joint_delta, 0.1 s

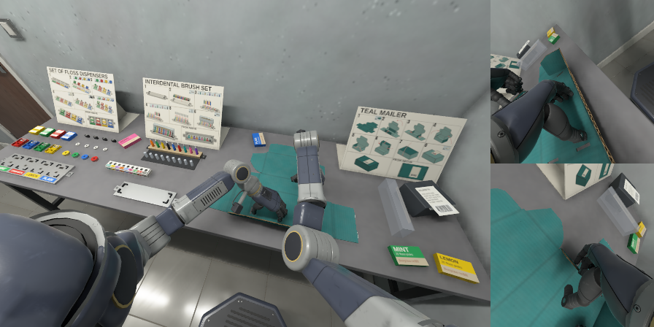R joints -33 55 33 47 -46 -94 81, 592 -66 55, -9 29 -95, 28 -91 -31, 31, tips 15 15 108, 16 78 110, 6 44 74, -10 40 66, -22 39 59. L joints 36 35 -68 84 63 -75 -58, 439 41 16, 1 0 -100, -4 100 0, 80, tips 15 2 124, 21 -94 125, 5 -93 124, -12 -95 122, -28 -96 107. Torso joints 582. Base. Camera 106 23 662, 64 20 -74, 30 -96 0

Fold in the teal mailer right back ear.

R486489490500515522455501t500500500i499503500m500500500r500500500l501500500 L501491496479498510482498t500498500i500501500m500500501r500500500l500500500 T499 B500500500
